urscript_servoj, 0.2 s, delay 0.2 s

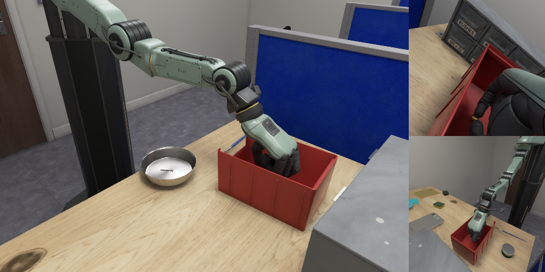R joints -51 59 31 -1 -53 2, 588 660 45, 0 0 -100, 64 76 0, 0, tips 22 43 129, 25 69 131, 8 53 80, -14 50 72. Torso joints 674. Camera 1181 475 517, -86 2 -51, 2 100 0
servoj([-0.8951, 1.0274, 0.5468, -0.0192, -0.9273, 0.0313])
rq_move(255)
set_thumb([0.022, 0.043, 0.129])
set_index([0.025, 0.069, 0.131])
set_middle([0.008, 0.053, 0.080])
set_ring([-0.014, 0.050, 0.072])
set_torso([0.674])

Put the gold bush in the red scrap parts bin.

servoj([-0.8954, 1.0220, 0.5879, -0.0194, -0.9622, 0.0312])
set_thumb([0.023, 0.045, 0.128])
set_index([0.025, 0.066, 0.129])
set_middle([0.008, 0.052, 0.081])
set_ring([-0.014, 0.050, 0.071])
set_torso([0.631])
